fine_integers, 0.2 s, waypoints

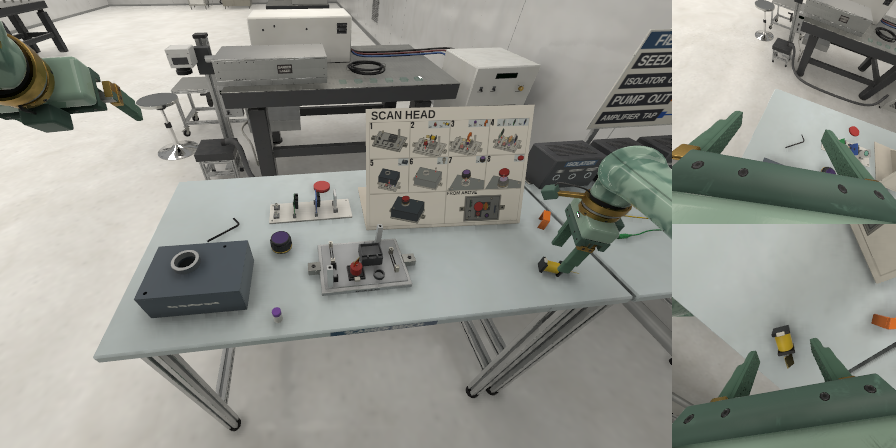R 575 -461 60, -1 0 -100, 95 -30 -1, 71. L 537 405 355, 72 27 -64, 34 -94 -1, 110. Base. Camera 144 6 531, 72 5 -69, 7 -100 0
57548,-46140,5992,-25326,-18525,107,7100,53730,40474,35534,-26770,-4728,-12423,11000,0,0,0

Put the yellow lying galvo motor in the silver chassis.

57527,-46136,5718,-25283,-18580,110,7100,53727,40469,35539,-26769,-4728,-12425,11000,0,0,0
